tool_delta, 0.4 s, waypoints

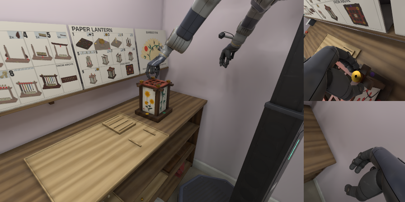R 457 170 948, 0 100 0, 3 0 100, 34, tips 15 23 125, 24 71 126, 6 71 125, -10 40 67, -21 39 60. L 15 266 983, 0 100 0, 91 0 40, 33, tips 15 -23 124, 24 -71 126, 6 -71 126, -10 -40 66, -21 -39 59. Base. Camera 498, 1 41 91, 100 -3 0

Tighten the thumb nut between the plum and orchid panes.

R500499500500500500501t500500500i500500500m500500500r500501499l500500500 L498501500500499497498t500499500i500503500m500502500r500500500l500500500 B500500500
